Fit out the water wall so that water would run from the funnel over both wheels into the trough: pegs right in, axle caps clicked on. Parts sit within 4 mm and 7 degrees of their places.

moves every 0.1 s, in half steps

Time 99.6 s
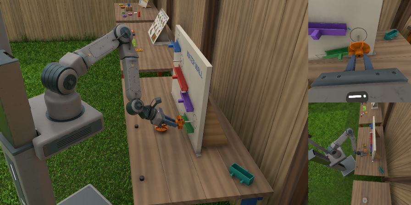C532 R534705537586549513514500401023e464607581

R516500504e507498493
R512500501
R508500501
hold
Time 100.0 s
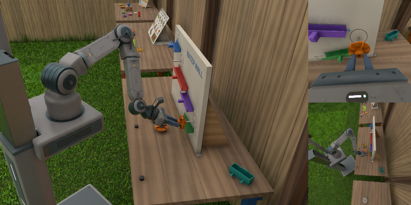C532 R536705537586549513514500401023e465606580

hold
hold
R504500500
R512500501
R526500503
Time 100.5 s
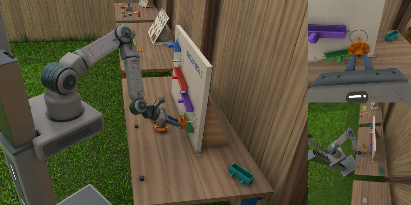C532 R538705537586549513514500401023e465606580

R536500504
R542500507
R540500506
R530500505
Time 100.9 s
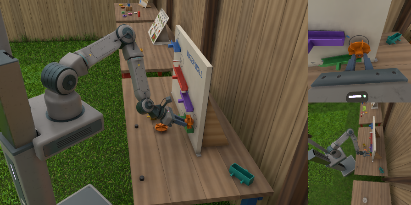C532 R547705539586549512514500401023e467606578

R518500502
R508498501
hold
hold
